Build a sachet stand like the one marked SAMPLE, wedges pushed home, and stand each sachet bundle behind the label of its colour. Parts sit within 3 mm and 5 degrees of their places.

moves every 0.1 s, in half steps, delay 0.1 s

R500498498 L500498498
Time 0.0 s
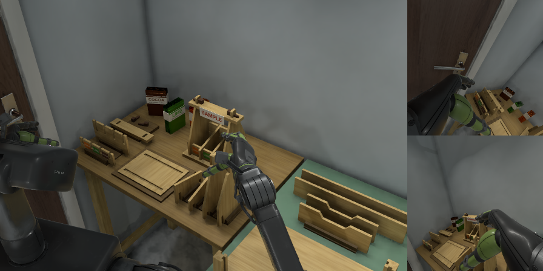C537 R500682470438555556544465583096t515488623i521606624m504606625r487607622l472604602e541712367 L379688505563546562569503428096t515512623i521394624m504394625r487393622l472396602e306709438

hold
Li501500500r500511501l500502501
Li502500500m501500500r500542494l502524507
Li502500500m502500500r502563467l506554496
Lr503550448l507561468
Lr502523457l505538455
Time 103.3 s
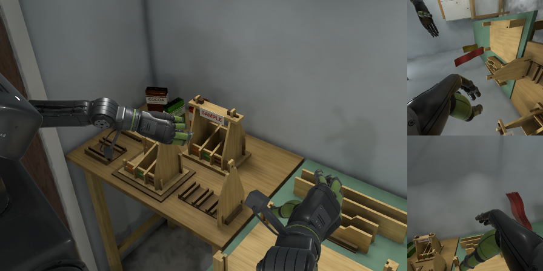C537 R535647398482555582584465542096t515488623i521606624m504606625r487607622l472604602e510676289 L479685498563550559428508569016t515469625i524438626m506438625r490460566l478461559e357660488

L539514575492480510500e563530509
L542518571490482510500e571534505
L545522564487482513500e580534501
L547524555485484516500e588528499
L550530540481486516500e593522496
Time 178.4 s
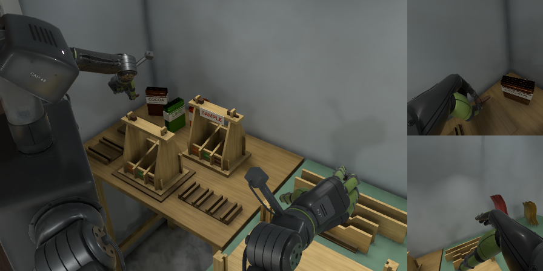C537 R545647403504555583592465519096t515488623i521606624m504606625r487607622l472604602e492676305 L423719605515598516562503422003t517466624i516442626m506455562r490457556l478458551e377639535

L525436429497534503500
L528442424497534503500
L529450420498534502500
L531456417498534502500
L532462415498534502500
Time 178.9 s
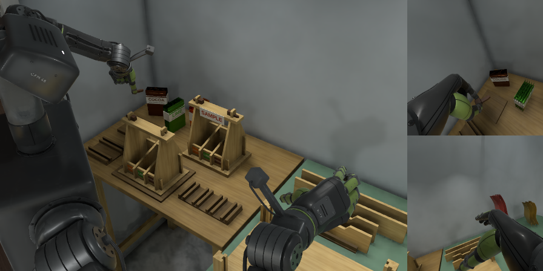C537 R545647403504555583592465519096t515488623i521606624m504606625r487607622l472604602e492676305 L430702586515599509534504406003t517467624i516443626m506455562r490457556l478458551e373614529

L534470413498534502500
L536476412498534502500
L536480412498534500500t500489496
L536486414498534500500
L534492415496536501500e498484490
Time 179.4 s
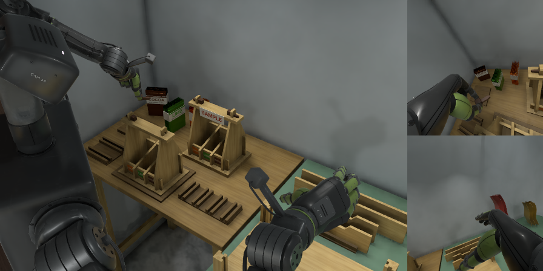C537 R545647403504555584592465519096t515488623i521606624m504606625r487607622l472604602e492676305 L440695562514599504503503400003t516467624i516443626m506455562r490457556l478458551e370605523

L532496421498536500500e503488493
L529502428498536500500
L527506435498536498500
L522510444498536498500
L517514455498536498500
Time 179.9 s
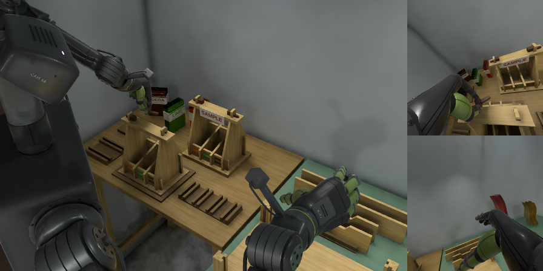C537 R545647403504555584592465519096t515488623i521606624m504606625r487607622l472604602e492677305 L448695541514599497469502405003t516466624i516443626m506455562r490457556l478458551e370603522

L513516466497536497500
L508514480497530497500
L502510489500522498500
L499506496500512500500
hold
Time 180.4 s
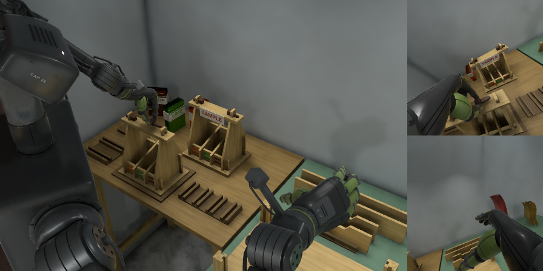C537 R545647403504555584592465519096t515488623i521606624m504606625r487607622l472604602e492676305 L451699533515599491443501418003t516466624i516443626m506455562r490457556l478458551e369605522

hold
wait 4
L498500500
hold
hold
hold
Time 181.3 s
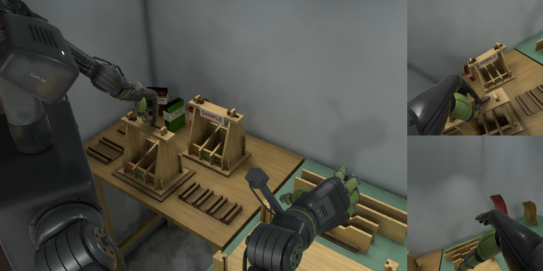C537 R545647403504555584592465519096t515488623i521606624m504606625r487607622l472604602e492676305 L451699533514599491442501419003t516466624i516443626m506455562r490457556l478458551e369605522

L502502498500506498500
L503508497498510498500
L502512498498510498500
L502512498498508500500
L502510498
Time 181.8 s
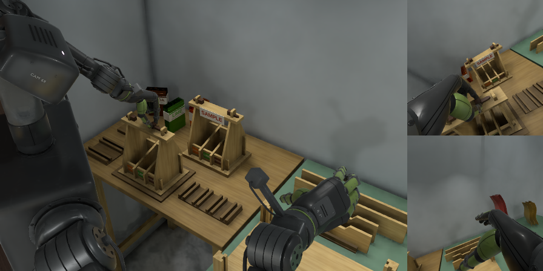C537 R545647403504555584592465519096t515488623i521606624m504606625r487607622l472604602e492676305 L452701533514598489437500422003t516466624i516443626m506455562r490457556l478458551e369606523

L500508498
hold
L498500498
Lt500489497i502512496
hold
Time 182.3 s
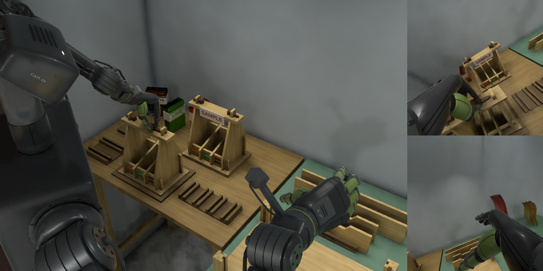C537 R545647403504555584592465519096t515488623i521606624m504606625r487607622l472604602e492676305 L452703533514598488436500423003t516467624i516443626m506455562r490457556l478458551e370607524

hold
L502496498
L501494496
L503496495
L507498494
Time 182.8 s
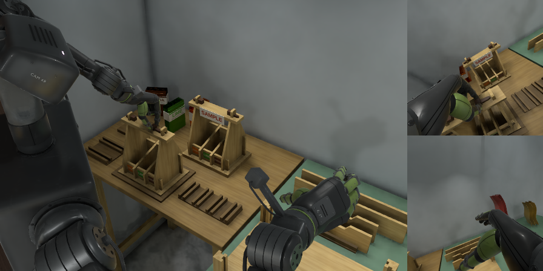C537 R545647403504555584592465519096t515488623i521606624m504606625r487607622l472604602e492676305 L452703532514598488436500423003t515467624i516443626m506455562r490457556l478458551e370607524

L507498492
L507498492
L507498492
L507498492
hold
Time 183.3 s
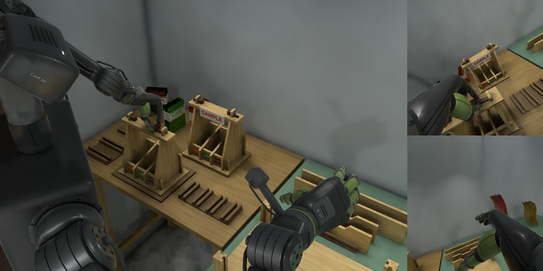C537 R545647403504555584592465519096t515488623i521606624m504606625r487607622l472604602e492676305 L454702531514598488436500423003t515467624i516443626m506455562r490457556l478458551e370609525

L502498498
hold
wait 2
Lt501494499i501506498
Lt499500500i500501500
Lt500502500i500498500
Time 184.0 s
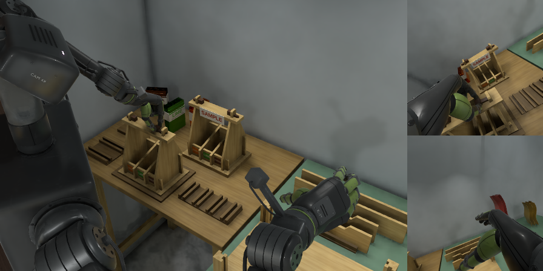C537 R545647403504555584592465519096t515488623i521606624m504606625r487607622l472604602e492676305 L455702531514598488436500423003t515467624i516443626m506455562r490457556l478458551e371609525

Lt500504500i499496500
Lt500505499i499492499m500500502r500501502l500501501
Lt500505500m500503504r500500504l501503503
Lt501501500i500496500m500502508r500501504l500501504
Lm500501504r500503504l500501503
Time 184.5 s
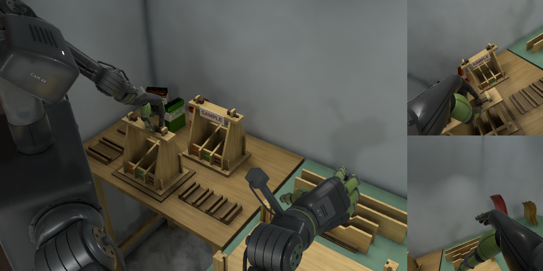C537 R545647403504555584592465519096t515488623i521606624m504606625r487607622l472604602e492676305 L455702531514598488436500423012t514473624i515435625m506456564r490458558l478459552e371609525

L494498501t500498500m500500503r500503504l500501506
L487498507m500500502r500502504
L482496512r500500502l501500504
L479496515m500500502r500500502
L479496509m500500502
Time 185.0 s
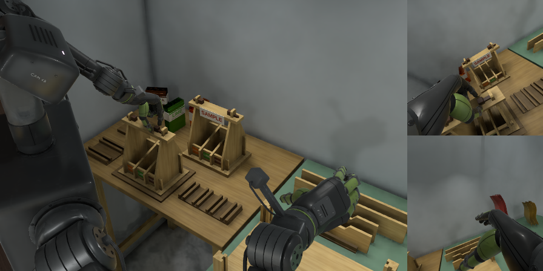C537 R545647403504555584592465519096t515488623i521606624m504606625r487607622l472604602e492676305 L453702532514598488436500423011t515472624i515434626m506457570r490461564l478461559e370608524

L481498496m500500502r500499501
L482498485m500500502r500499501
L484498481
L490498482m500499502
L498498484
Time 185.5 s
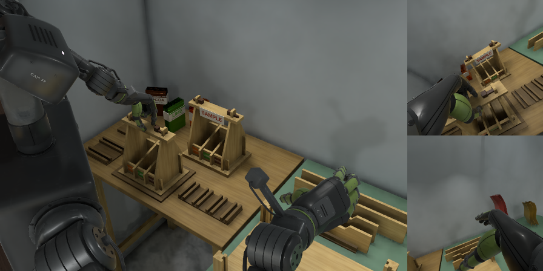C537 R545647403504555584592465519096t515488623i521606624m504606625r487607622l472604602e492676305 L448702531514598488436500423011t515471624i515434626m507457573r490460566l479461560e367605521

L503498487
L508498490
L508500492
L508500492
L507498492
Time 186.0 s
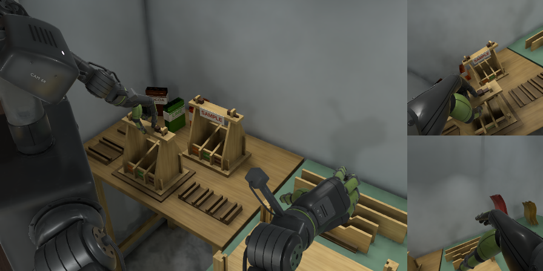C537 R545647403504555584592465519096t515488623i521606624m504606625r487607622l472604602e492676305 L449702528514598488436500423011t515471624i515434626m507456574r490460566l479461560e367607522

L503498495
hold
hold
hold
L503498497
L507498494
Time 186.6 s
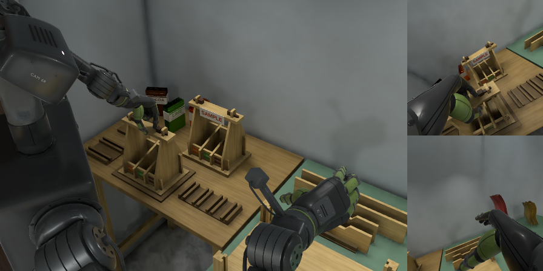C537 R545647403504555584592465519096t515488623i521606624m504606625r487607622l472604602e492676305 L450702527514598488436500423011t515471624i515434626m507456574r490460566l479461560e367607522

L507498492
L504500491
L506500490
L507498492
hold
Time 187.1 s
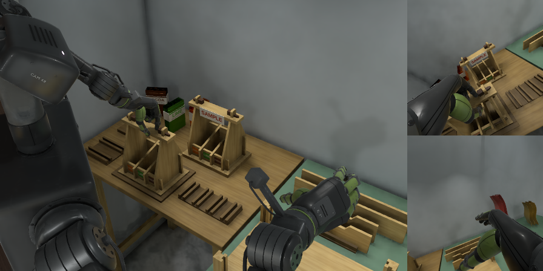C537 R545647403504555584592465519096t515488623i521606624m504606625r487607622l472604602e492676305 L452702526514598488436500423011t515471624i515434626m507456574r490460566l479461560e368609524

hold
L496498501
L493496504i499501500
L491492506
L489486506i500501500e499474486
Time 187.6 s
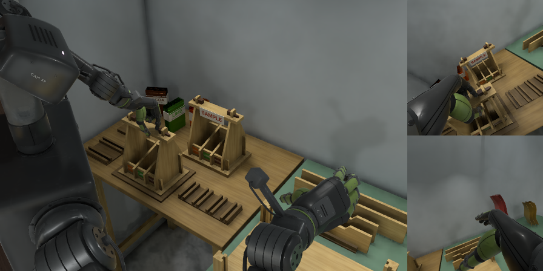C537 R545647403504555584592465519096t515488623i521606624m504606625r487607622l472604602e492676305 L452702526514598488436500423011t515471624i515434626m507456574r490460566l479461560e368609524

L491470506
L491456506
L491454504
L493458504
L497474503
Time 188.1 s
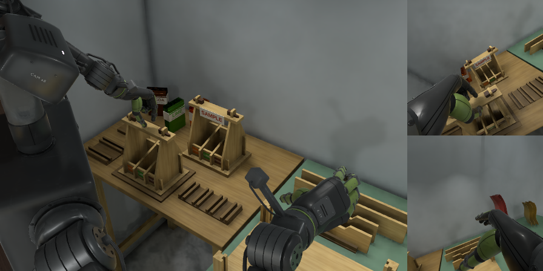C537 R545647403504555584592465519096t515488623i521606624m504606625r487607622l472604602e492676305 L450694528514598488436500423011t515471624i515435626m507456574r490460566l479461560e367598517

L498490502
L498498500
L498498500500500498500
hold
hold
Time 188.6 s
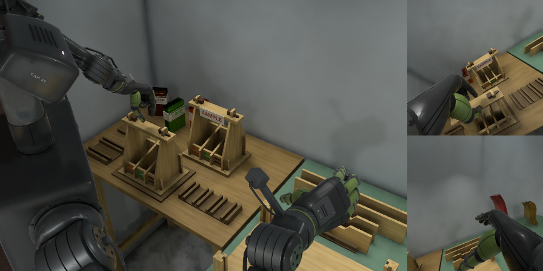C537 R545647403504555584592465519096t515488623i521606624m504606625r487607622l472604602e492676305 L449691528514598488436500423011t515471624i515435626m507456574r490460566l479461560e367595514

L489498506503500505500
L477498515508498508500
L466498524511496514500
L459498529514496515500
L461498527511496514500e511476483
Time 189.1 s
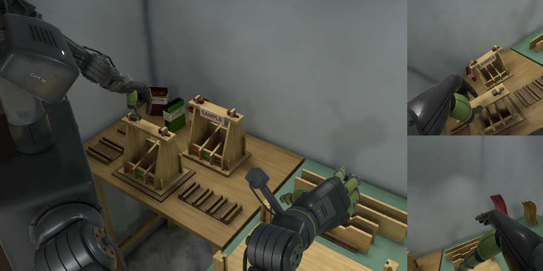C537 R545647403504555584592465519096t515488623i521606624m504606625r487607622l472604602e492676305 L445691531509599493437500422011t515471624i515435626m507456574r490460566l479461560e368592512

L470498521509496512500e512480487
L484500510506498507500e507490494
L495500503e502498500
Le500498500
hold
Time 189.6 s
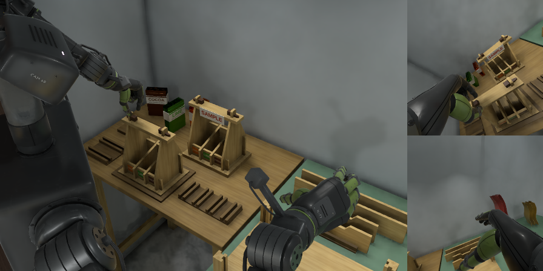C537 R545647403504555584592465519096t515488623i521606624m504606625r487607622l472604602e492677305 L438691536500600500439500421011t515471624i515435626m507456574r490460566l479461560e370588509

hold
hold
L494512501
L491524504
L491532506
L493532506
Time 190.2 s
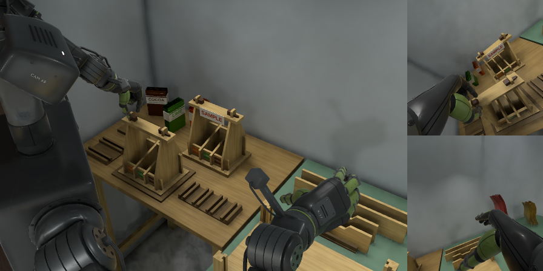C537 R545647403504555584592465519096t515488623i521606624m504606625r487607622l472604602e492677305 L437694537500600500439500421011t515471624i515435626m507456574r490460566l479461560e369591511

L497528503
L498522500
L498518500
L498516500500500502500
L492510502
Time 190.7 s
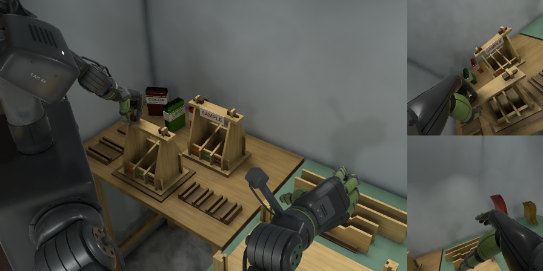C537 R545647403504555584592465519096t515488623i521606624m504606625r487607622l472604602e492677305 L437701538501600500439500421011t515471624i515435626m507456574r490460566l479461560e367599516

L491502504
hold
L496498501
hold
hold
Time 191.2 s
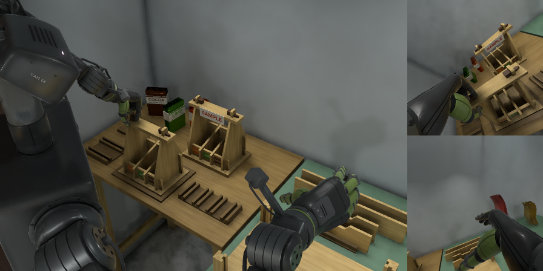C537 R545647403504555584592465519096t515488623i521606624m504606625r487607622l472604602e492677305 L435703539500600500439500421011t515471624i515435626m507456574r490460566l479461560e367599517

hold
L498498500
L497496503
L497496503
hold
L502498498
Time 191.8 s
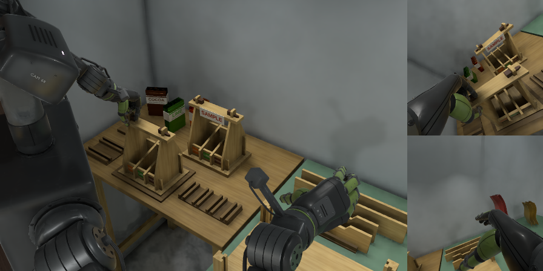C537 R545647403504555584592465519096t515488623i521606624m504606625r487607622l472604602e492677305 L435702539500600500439500421011t515471624i515435626m507456574r490460566l479461560e366599516

L505496495
L508494490
L510490490
L510472492
L508456492
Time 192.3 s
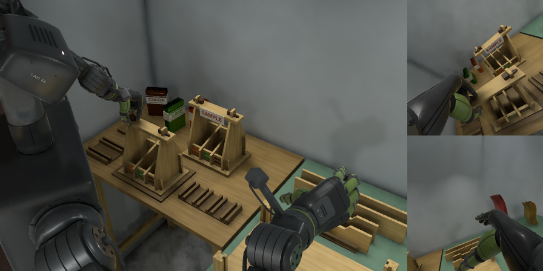C537 R545647403504555584592465519096t515488623i521606624m504606625r487607622l472604602e492677305 L437701538500600500439500421011t515471624i515435626m507456574r490460566l479461560e367599517

L507452492
L507456492500500498500
L503472495
hold
L498498500
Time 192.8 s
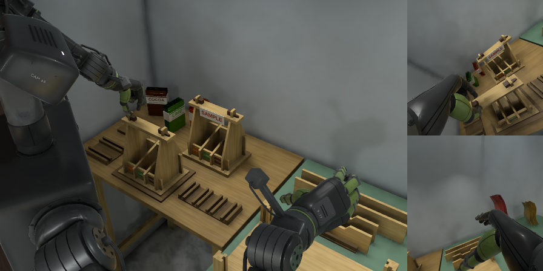C537 R545647403504555584592465519096t515488623i521606624m504606625r487607622l472604602e492677305 L438691536500600500439500421011t515471624i515435626m507456574r490460566l479461560e369589510

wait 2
L500498500
Li500499500
Lt500505501i500494501m499500504
Lt500517503i501482502m499496521
Lt500530501i504470500m498474542
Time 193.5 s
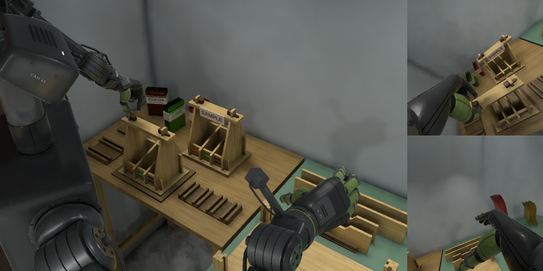C537 R545647403504555584592465519096t515488623i521606624m504606625r487607622l472604602e492677305 L438691537500600500439500421012t515472624i515433626m506457575r490460566l479461560e369589509

Lt500533498i507468498m497449544
Lt500525497i506478497m499444527
Li505489498m503466507
Lm503483500
hold
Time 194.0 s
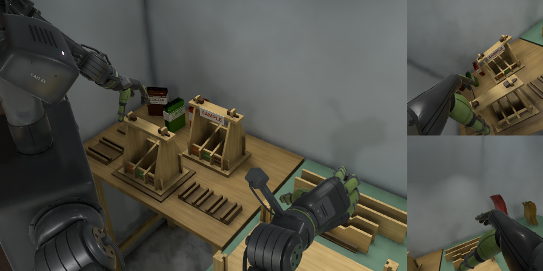C537 R545647403504555584592465519096t515488623i521606624m504606625r487607622l472604602e492677305 L438691537500600500439500421096t515511623i523395625m504400626r490460566l479461560e369589509

hold
L500494498504506499500t500495501i500503501m500502500
L500490500510514498500t500484501i500515501m500512499
L498488502514520497500t500484501i500515501m500511500
L500484508518526496500t500488500i500511500m500512500
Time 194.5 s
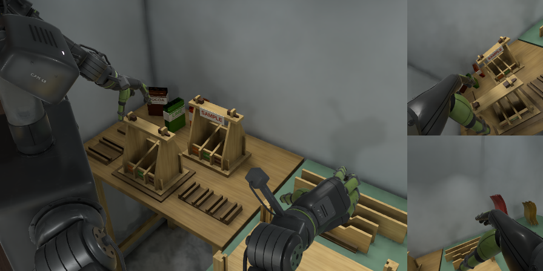C537 R545647403504555584592465519096t515488623i521606624m504606625r487607622l472604602e492677305 L439690537501600503435503424092t515506624i524400626m506398625r490460566l479461560e367589509

L501484514520530496500t500488500i500511500m500512500
L502486520520530498500t500487500i500512500m500512500
L504488528518530498500t500493500i500511500m500512500
L507490533518532498500t500496500i500505500m500505500
L508492537518532500500t500498500i500503500m500505500
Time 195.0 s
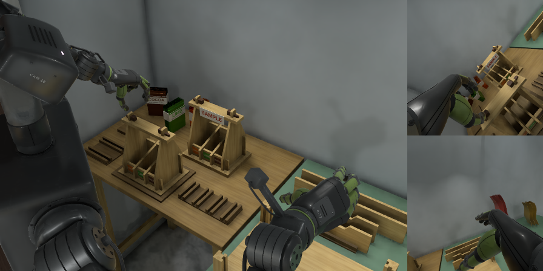C537 R545647403504555584592465519096t515488623i521606624m504606625r487607622l472604602e492677305 L440687542507598519418517446051t515485624i524421626m506418625r490460566l479461560e360594506

L509494541519530502500t500499500m500501500
L508498545519530502500t500494499i500505499m500504499r500500498l500500498
L510500547516530500500t500499500i500502500m500501500r499500500l500501500
L511504551517530502500t500495500i500503500m500503500r500500499l500500499
L512508553517532502500t500501500i500498500m500500501r500500501l500500501
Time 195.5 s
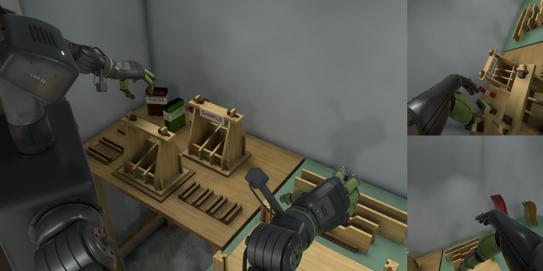C537 R545647403504555584592465519096t515488623i521606624m504606625r487607622l472604602e492677305 L443686554515594532406523475042t515481624i524426625m506423625r490460565l479461559e357601510

L512510555517532504500
L513514557517530504500
L513520557517530504500
L512524555517532504500
L512528553517532504500
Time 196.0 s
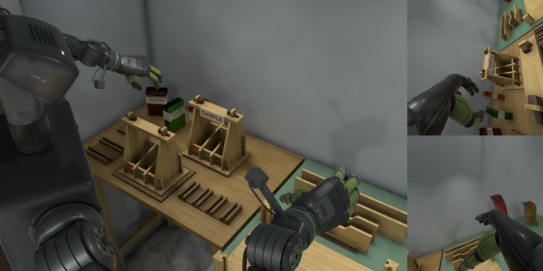C537 R545647403504555584592465519096t515488623i521606624m504606625r487607622l472604602e492677305 L447690570523588541403521508043t515482624i524424625m506423626r490460566l478461560e359612519

L512534553515532505500
L511540549516530507500
L510546545516530507500
L511550539516532507500
L508558535516532507500
